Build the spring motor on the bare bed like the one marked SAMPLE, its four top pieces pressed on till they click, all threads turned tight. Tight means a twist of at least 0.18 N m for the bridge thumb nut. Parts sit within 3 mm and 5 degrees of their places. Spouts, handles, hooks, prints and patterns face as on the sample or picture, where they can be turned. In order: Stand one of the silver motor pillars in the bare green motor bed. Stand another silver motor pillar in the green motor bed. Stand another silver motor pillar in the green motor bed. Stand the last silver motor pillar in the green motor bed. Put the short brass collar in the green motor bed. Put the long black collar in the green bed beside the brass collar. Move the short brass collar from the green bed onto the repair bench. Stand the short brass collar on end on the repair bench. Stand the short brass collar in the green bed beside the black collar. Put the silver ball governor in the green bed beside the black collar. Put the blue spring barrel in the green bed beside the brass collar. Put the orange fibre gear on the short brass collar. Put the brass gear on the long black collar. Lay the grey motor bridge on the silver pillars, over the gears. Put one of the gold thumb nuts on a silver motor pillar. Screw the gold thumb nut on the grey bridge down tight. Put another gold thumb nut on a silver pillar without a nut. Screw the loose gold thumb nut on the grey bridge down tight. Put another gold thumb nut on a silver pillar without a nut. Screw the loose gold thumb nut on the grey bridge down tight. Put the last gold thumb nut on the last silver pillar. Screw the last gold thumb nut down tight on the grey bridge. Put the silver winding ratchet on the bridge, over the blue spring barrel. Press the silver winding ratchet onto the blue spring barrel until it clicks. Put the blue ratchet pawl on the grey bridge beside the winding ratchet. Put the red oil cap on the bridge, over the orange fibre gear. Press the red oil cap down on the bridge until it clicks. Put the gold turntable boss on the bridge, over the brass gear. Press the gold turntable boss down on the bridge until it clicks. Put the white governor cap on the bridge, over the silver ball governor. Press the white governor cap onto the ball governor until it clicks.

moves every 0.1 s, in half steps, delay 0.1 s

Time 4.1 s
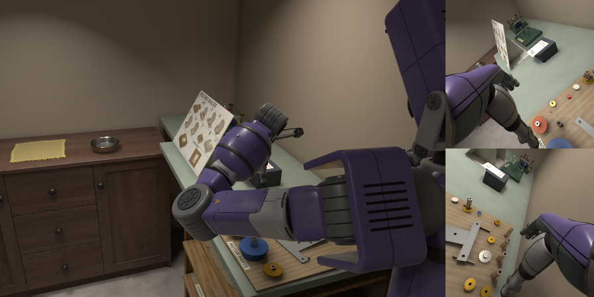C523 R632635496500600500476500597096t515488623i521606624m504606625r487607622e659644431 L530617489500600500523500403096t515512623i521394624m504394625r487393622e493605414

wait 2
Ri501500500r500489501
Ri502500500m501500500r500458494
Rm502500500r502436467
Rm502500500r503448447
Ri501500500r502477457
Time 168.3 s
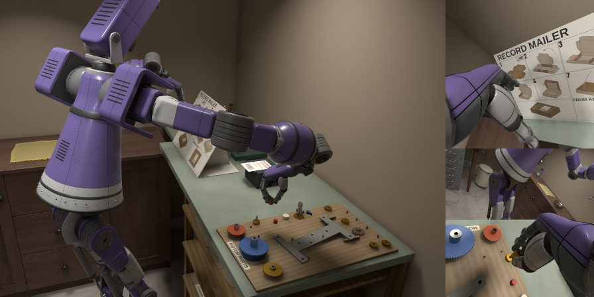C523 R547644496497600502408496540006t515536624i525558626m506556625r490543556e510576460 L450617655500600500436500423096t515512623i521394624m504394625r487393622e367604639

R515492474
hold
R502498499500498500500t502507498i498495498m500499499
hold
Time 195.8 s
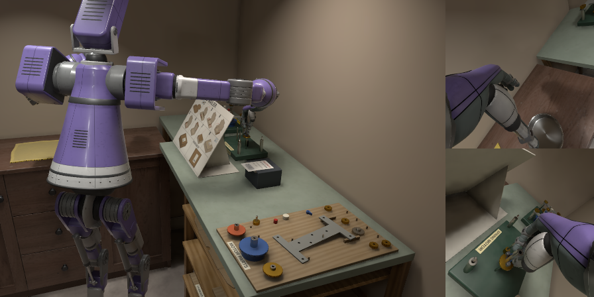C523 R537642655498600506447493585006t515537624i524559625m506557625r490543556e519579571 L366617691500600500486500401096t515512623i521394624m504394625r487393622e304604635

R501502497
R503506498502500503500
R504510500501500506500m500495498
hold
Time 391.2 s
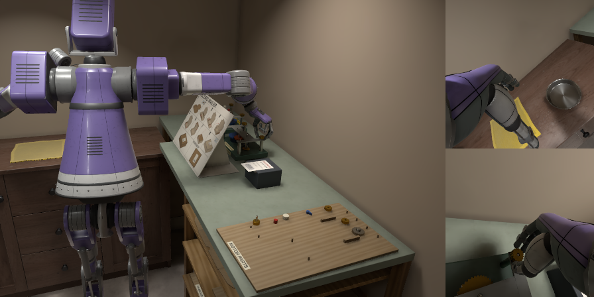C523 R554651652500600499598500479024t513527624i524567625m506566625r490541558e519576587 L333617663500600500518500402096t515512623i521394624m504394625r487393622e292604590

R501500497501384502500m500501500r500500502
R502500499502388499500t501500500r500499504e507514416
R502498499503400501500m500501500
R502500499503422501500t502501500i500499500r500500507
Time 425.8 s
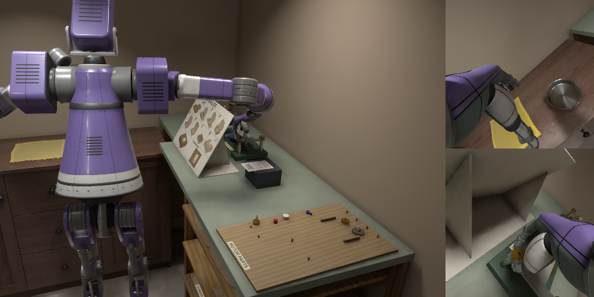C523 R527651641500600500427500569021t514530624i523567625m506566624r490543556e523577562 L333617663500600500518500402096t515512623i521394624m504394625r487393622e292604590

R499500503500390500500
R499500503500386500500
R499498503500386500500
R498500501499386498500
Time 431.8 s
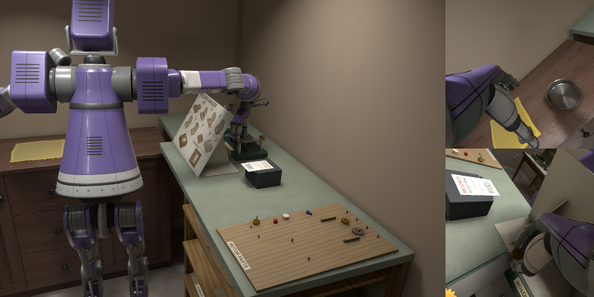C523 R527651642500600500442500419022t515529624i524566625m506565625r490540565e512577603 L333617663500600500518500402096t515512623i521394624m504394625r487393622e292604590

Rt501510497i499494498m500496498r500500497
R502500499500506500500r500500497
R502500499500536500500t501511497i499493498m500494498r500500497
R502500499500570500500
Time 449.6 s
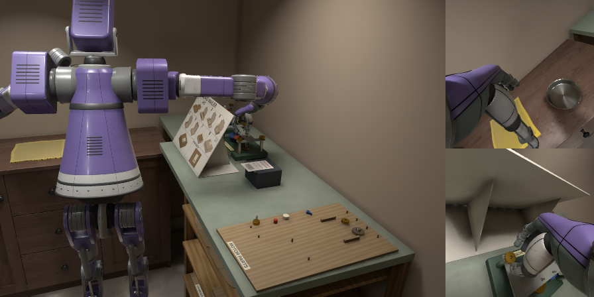C523 R530641640500600500410500544030t514524624i524569625m506569625r490541563e522575569 L333617663500600500518500402096t515512623i521394624m504394625r487393622e292605590

R568518458501558502500
R571520459501560502500
R569520460500560500500
R570522457499560498500
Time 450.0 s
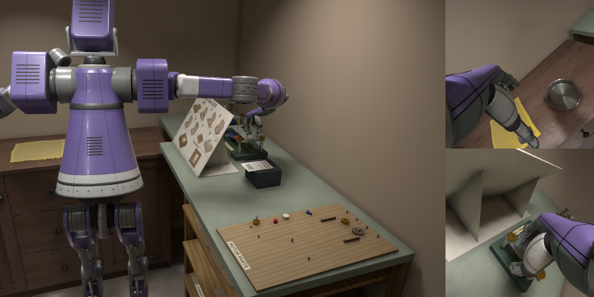C523 R543642632499600500434499575029t515524624i524569626m506569625r490540566e522574558 L333617663500600500518500402096t515512623i521394624m504394625r487393622e292605590

R570522457500560500500
R570520457500560500500
R560516463502552499500
R553516468502546499500
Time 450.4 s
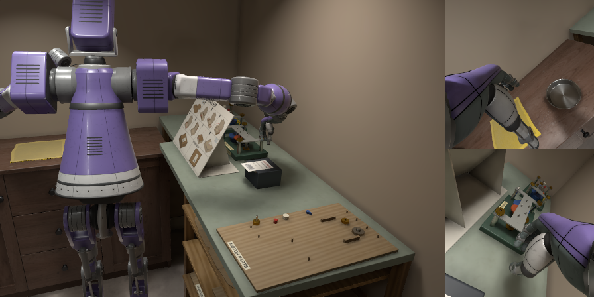C523 R557646624499600500470500595029t515524624i524569626m506569625r490540566e521574551 L333617663500600500518500402096t515512623i521394624m504394625r487393622e292605590

R536512478500532500500
R522506489499518498500
R509502495499508498500
hold
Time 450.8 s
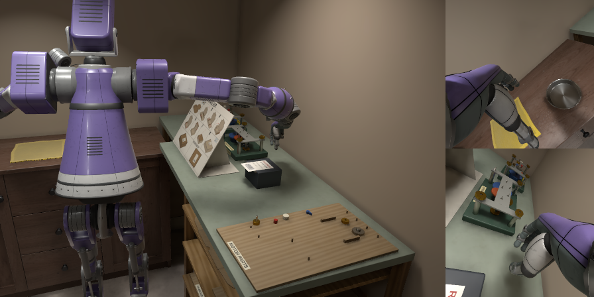C523 R565649619499600500495500600029t515524624i524569626m506569625r490540566e521574547 L333617663500600500518500402096t515512623i521394624m504394625r487393622e292605590

hold
R500500500
hold
B493498496
B481495490
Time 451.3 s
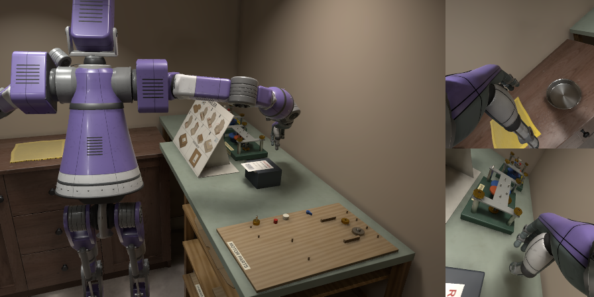C523 R565649618500600500496500600029t515524624i524569626m506569625r490540566e521573547 L333617663500600500518500402096t515512623i521394624m504394625r487393622e292605590

B467491483
B455487477
B445484471
B440484468
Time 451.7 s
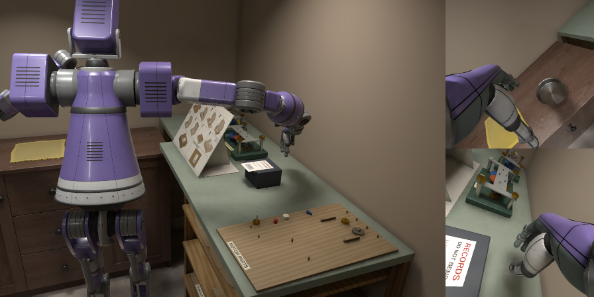C523 R575649596500600500501500600029t515524624i524569626m506569625r490540566e526573531 L345617653500600500513500401096t515512623i521394624m504394625r487393622e299605584

B436483466
B436483466
B440484468
B449487472
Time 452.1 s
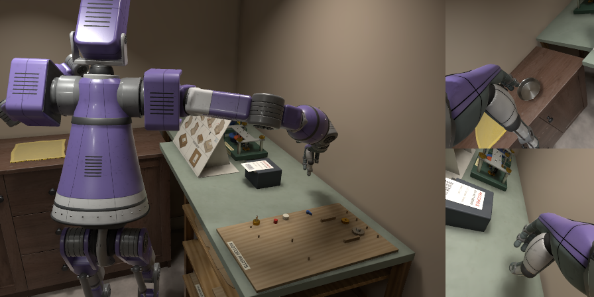C523 R590649554500600500511500599029t515524624i524569626m506569625r490540566e534573495 L367617633500600500503500400096t515512623i521394624m504394625r487393622e314605569

B460489478
B472492484
R499500506 B485496492
hold
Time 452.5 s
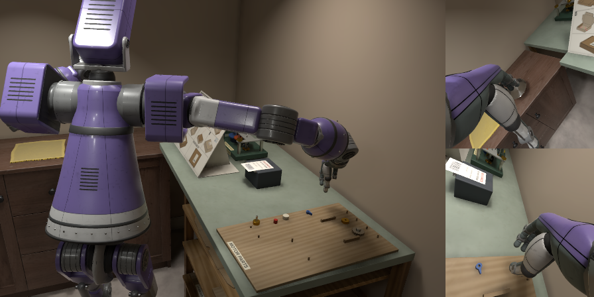C523 R597649528500600501516499599029t515524624i524569626m506569625r490540566e538573469 L379617620500600500497500400096t515512623i521394624m504394625r487393622e323605558

hold
hold
hold
hold
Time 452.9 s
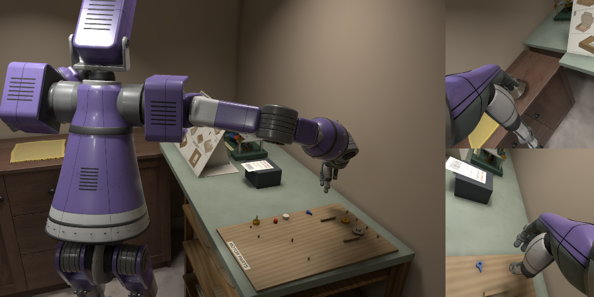C523 R597649529500600500516500599029t515524624i524569626m506569625r490540566e538573468 L378617621500600500497500400096t515512623i521394624m504394625r487393622e323605557

hold
hold
hold
hold
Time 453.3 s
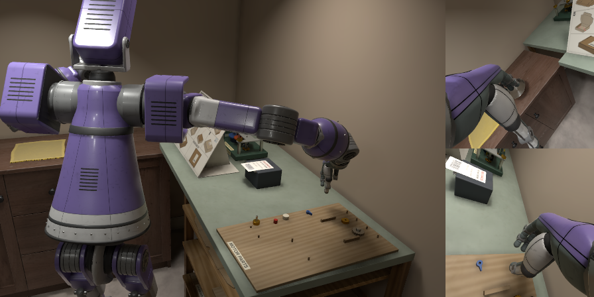C523 R597649528500600500516500599029t515524624i524569626m506569625r490540566e538573468 L379617620500600500497500400096t515512623i521394624m504394625r487393622e323605557

hold
R510508489500508500500
R524518478500516500500
R541530463500526500500
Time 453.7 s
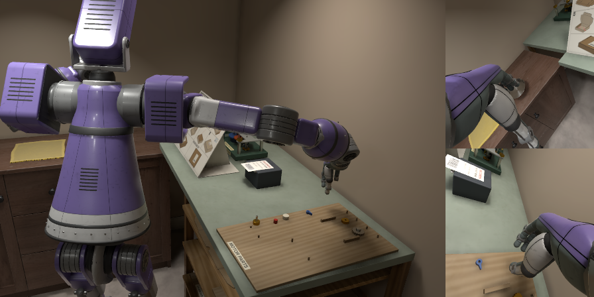C523 R598650527500600500520500598029t515524624i524569626m506569625r490540566e538574468 L379617620500600500497500400096t515512623i521394624m504394625r487393622e323605557

R553538453500536500500e499532503
R558542446500540500500e500540504
R554540450500536500500e498542508
R539530464499526498500e501530509
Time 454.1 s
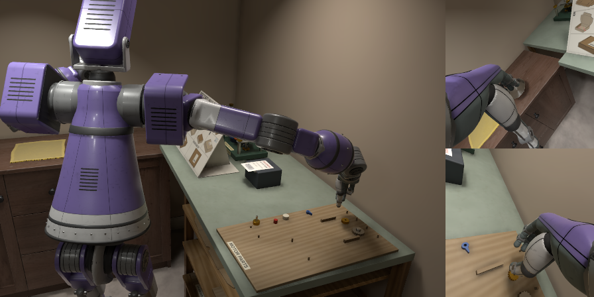C523 R609657517499600501543500590029t515524624i524569626m506569625r490540566e539580469 L379617620500600500497500400096t515512623i521394624m504394625r487393622e323605557

R528520476499518498500
R514508489499510498500
hold
hold
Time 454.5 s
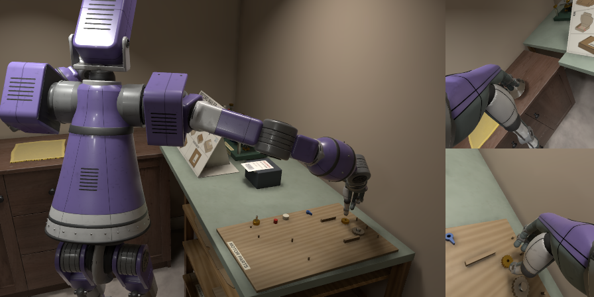C523 R614661513500600500553500585029t515524624i524569626m506569625r490540566e539584470 L379617620500600500497500400096t515512623i521394624m504394625r487393622e323605557

hold
R499514498
R497530499e498530504
R498540501e494546506
R498542501e495548508
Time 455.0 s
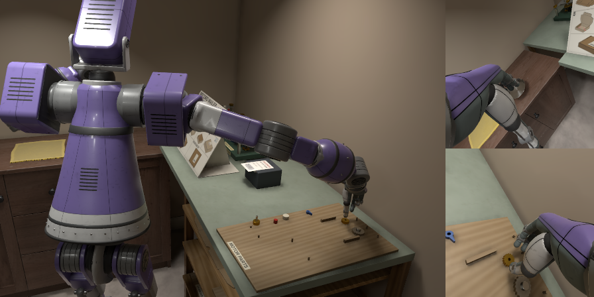C523 R613664513500600500553500585029t515524624i524569626m506569625r490540566e539586471 L379617620500600500497500400096t515512623i521394624m504394625r487393622e323605557

R500536500
R500532500
R501518502
hold
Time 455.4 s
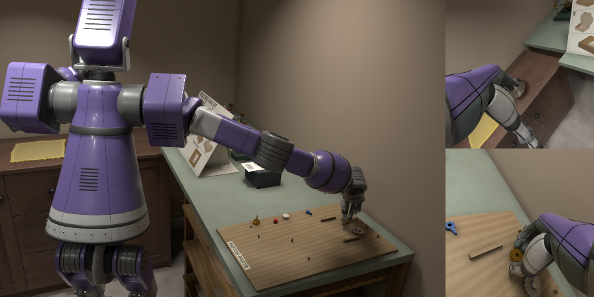C523 R613672513500600500553500585029t515524624i524569626m506569625r490540566e538594473 L379617620500600500497500400096t515512623i521394624m504394625r487393622e323605557

hold
Rt500503500i500496500m500497500
Rt500505500i500494500m500495500
Rt500505500
Rt500505500i500494500m501495500
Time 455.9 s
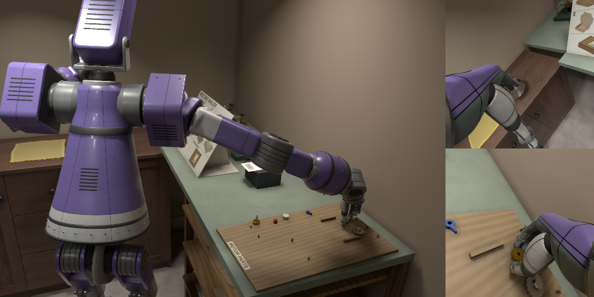C523 R613672513500600500553500585024t515527624i524566626m506567625r490540566e538595474 L379617620500600500497500400096t515512623i521394624m504394625r487393622e323605557

Rt500499500i499499500m501495500
Rt500499500m500495500
Rt501507499i499496499m500498499
Rt501513497i499493498m499498498r500500498
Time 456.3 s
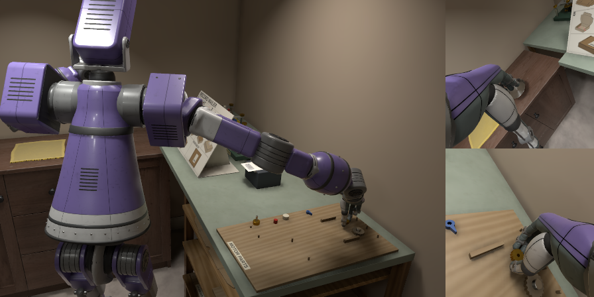C523 R613672513500600500553500585021t515526625i524564626m507562626r490540566e538595474 L379617620500600500497500400096t515512623i521394624m504394625r487393622e323605557

Rt501510498i500495499m500500499r500500497
Rt501510498m500498499
Rt501510497i499494498m500497498r500500497
Rt501511497i499493498m500496498r500500497
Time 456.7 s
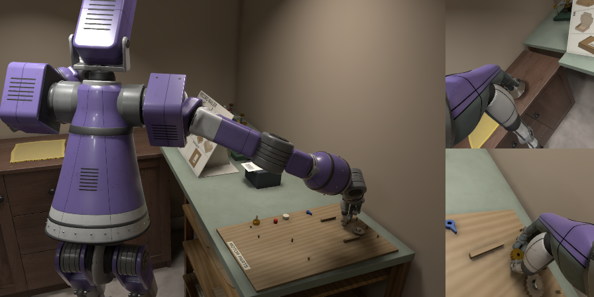C523 R613672513500600500553500585019t515529625i524563626m506563625r490540563e538595474 L379617620500600500497500400096t515512623i521394624m504394625r487393622e323605557

hold
R500496500r500501497
R499476498t502510497
R494454501500496500500
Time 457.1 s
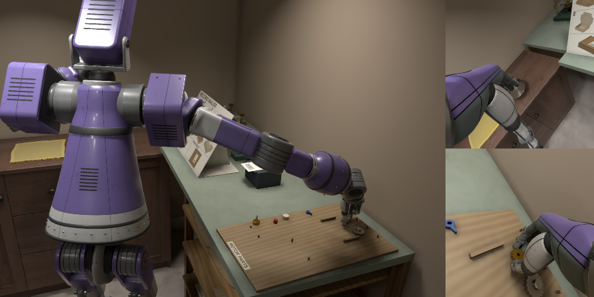C523 R613672513500600500553500585019t514529624i524563626m506563625r490540560e538595474 L379617620500600500497500400096t515512623i521394624m504394625r487393622e323605557

R471442518500482500500r500501498
R444442534500464500500
R423448550500450500500t502512497i498492498r500501498
R410454555500440500500t502513497m500495499r500501499
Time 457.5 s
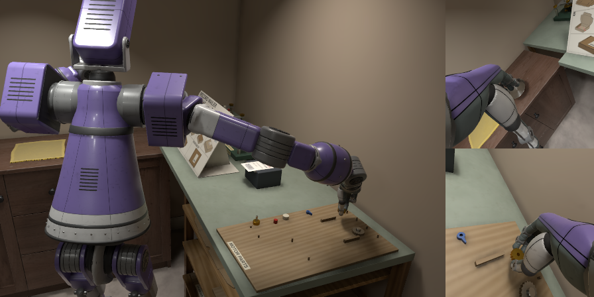C523 R608662516500600500542500591019t515529624i524563626m506563625r490542557e537587467 L379617620500600500497500400096t515512623i521394624m504394625r487393622e323605557

R402458562501436502500t503515496i498490497
R401460561501436502500m499495498
R404460561501438502500
R404460561501438502500
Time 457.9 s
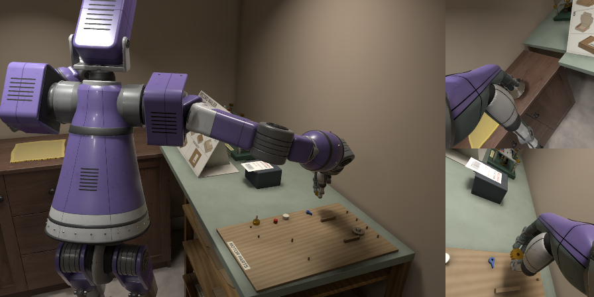C523 R589653528501600500501500600018t515529624i524563626m506563625r490543556e535583462 L379617620500600500497500400096t515512623i521394624m504394625r487393622e323605557

R412464556499442503500
R423468547498448501500
R445478533500464500500
R466486521501478502500t502512497i499491497m500497499
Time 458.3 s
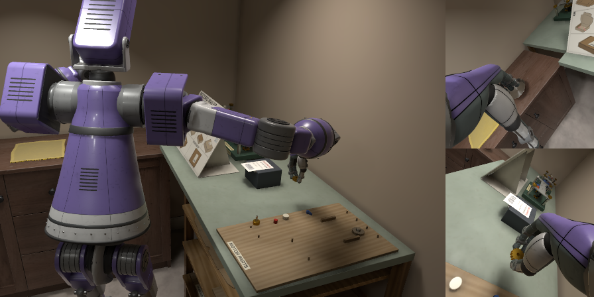C523 R571645539501600500462501592018t515529624i524563626m506562625r490543556e537581464 L379617620500600500497500400096t515512623i521394624m504394625r487393622e323605557

R485494509501490502500t501510498i499492498m501498500
R496498505
hold
Ri498492497
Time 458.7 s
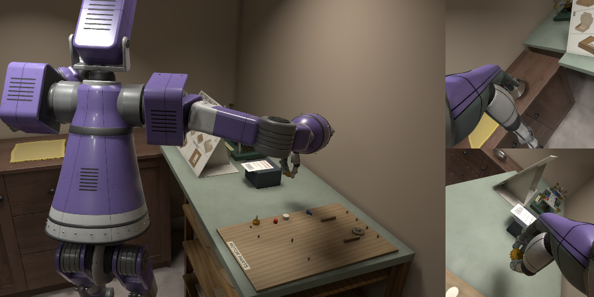C523 R566643542501600500452500588019t515529624i524563626m506563625r490543556e537580466 L379617620500600500497500400096t515512623i521394624m504394625r487393622e323605557

B501500500
B506502502
B516505505
B528509509
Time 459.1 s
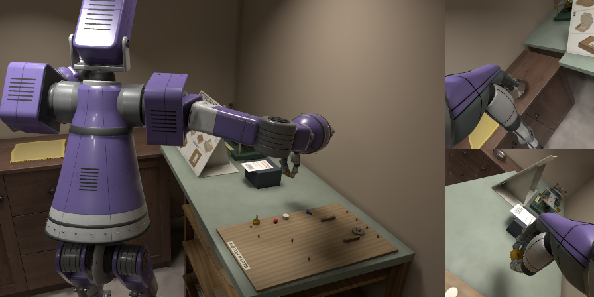C523 R566643542500600500452500588019t515529625i524563626m507563625r490543556e537580467 L378617620500600500497500400096t515512623i521394624m504394625r487393622e323605558

B540513512
B549516515
B558518517
B563520519
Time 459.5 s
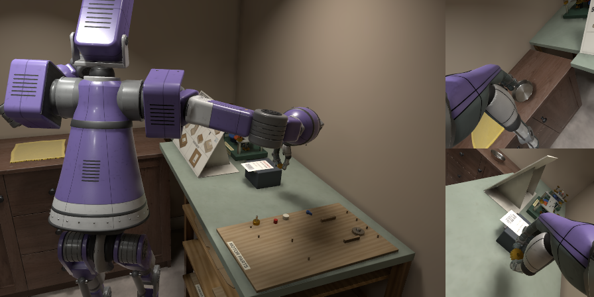C523 R562643558500600500450500587019t515529625i524563626m507562625r490543556e533580485 L372617631500600500500500400096t515512623i521394624m504394625r487393622e317605569

Rt503511497 B566521520
B565521520
B563520520
B558519518
